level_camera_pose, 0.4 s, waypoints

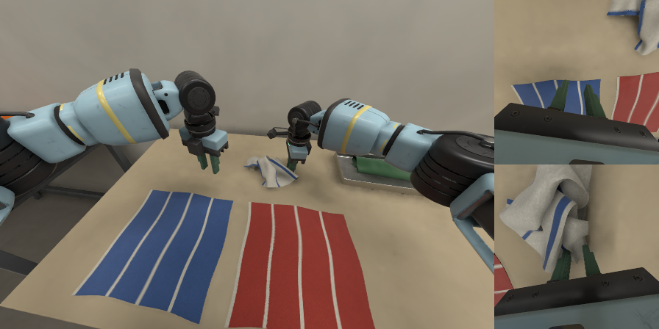R 160 425 435, -1 100 1, 6 -1 100, 24. L -107 330 343, 0 100 0, 90 0 -44, 30. Base. Head 0 43. Camera 1289, 0 68 73, 100 0 0
R540606359499600501506499600024 L473583336500600500590500456030 B500500500 E500500

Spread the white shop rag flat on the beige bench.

R540607358499600500506500600020 E500501
